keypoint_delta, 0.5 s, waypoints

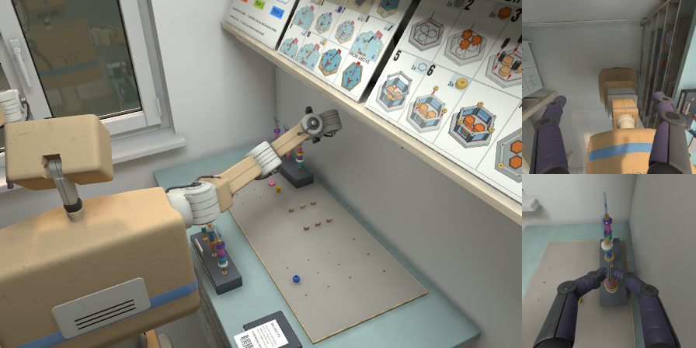R 106 799 1415, -36 64 68, 91 9 40, 1, tips 0 -8 145, 0 9 146. L -690 680 1047, 0 100 0, 91 0 42, 126, tips 0 75 146, 0 -74 147. Base. Camera 1001, -3 56 83, 100 5 0

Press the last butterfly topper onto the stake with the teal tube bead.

R499501501467496485534503514t500480500i500518500 L500500500 B499500500
